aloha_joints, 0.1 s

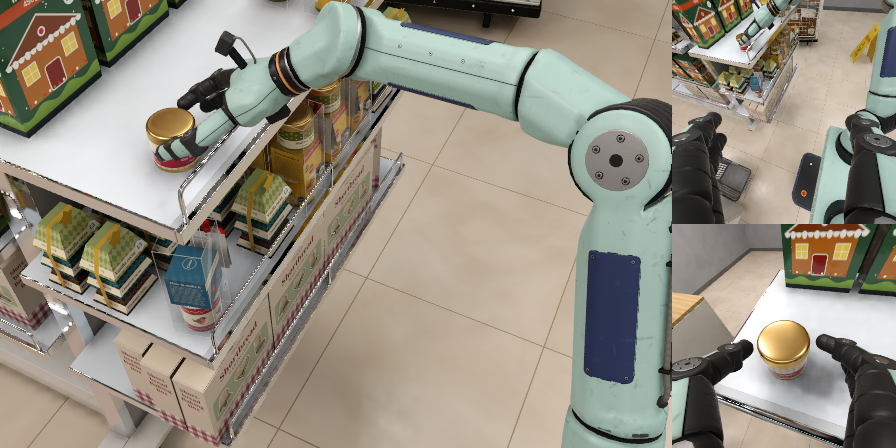R joints 45 13 32 85 5 43 33, 721 -425 387, 77 28 -57, 25 -96 -14, 99, tips 0 -51 177, 15 50 178, -15 90 178. L joints -70 -23 -17 107 -27 75 52, 325 41 542, 31 -70 -64, -92 -39 -2, 152, tips 0 92 177, 15 -91 178, -15 -91 178. Torso joints 537. Camera 184 180 1076, 29 -59 -75, -90 -44 0
[-1.227, -0.407, -0.305, 1.860, -0.471, 1.304, 0.900, 1.00, 0.000, 0.092, 0.177, 0.015, -0.091, 0.178, -0.015, -0.091, 0.178, 0.788, 0.228, 0.562, 1.485, 0.095, 0.749, 0.576, 0.65, 0.000, -0.051, 0.177, 0.015, 0.050, 0.178, -0.015, 0.090, 0.178, 0.537]

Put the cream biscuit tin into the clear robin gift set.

[-1.227, -0.407, -0.305, 1.859, -0.471, 1.304, 0.900, 1.00, 0.000, 0.092, 0.177, 0.015, -0.091, 0.178, -0.015, -0.091, 0.178, 0.790, 0.227, 0.563, 1.488, 0.098, 0.746, 0.575, 0.63, 0.000, -0.048, 0.177, 0.015, 0.047, 0.178, -0.015, 0.090, 0.178, 0.537]
